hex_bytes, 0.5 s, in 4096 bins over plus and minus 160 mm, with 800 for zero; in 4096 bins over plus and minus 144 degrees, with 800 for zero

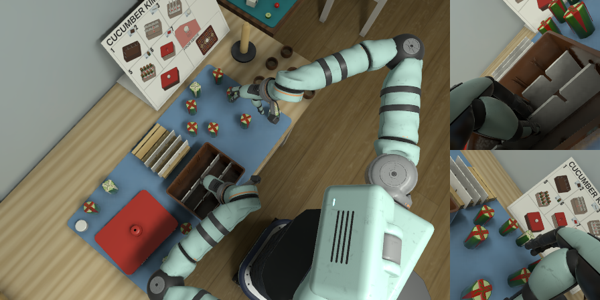R 76 941 453, 0 100 0, -89 0 46, 81, tips 13 -10 103, 18 89 104, 3 90 105. L -28 1047 227, -7 100 4, 84 8 -53, 0, tips 13 -33 105, 19 -44 106, 4 -45 106. Base. Camera 1105, 1 95 31, 100 -1 0

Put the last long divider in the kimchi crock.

8008008008008008000008008008008008008008008008007FC801822800800800FFF800800800800800800800800800800800800
